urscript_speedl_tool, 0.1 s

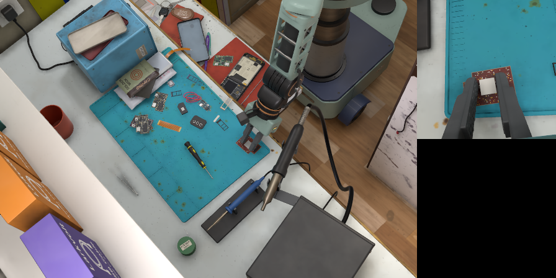R -57 1263 520, -45 78 -43, -70 0 72, 21. Camera 2048, -11 91 40, 99 12 0

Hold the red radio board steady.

speedl(in_tool([0.008, 0.001, -0.002, 0.00, 0.00, 0.00]), a=5)
rq_move(188)
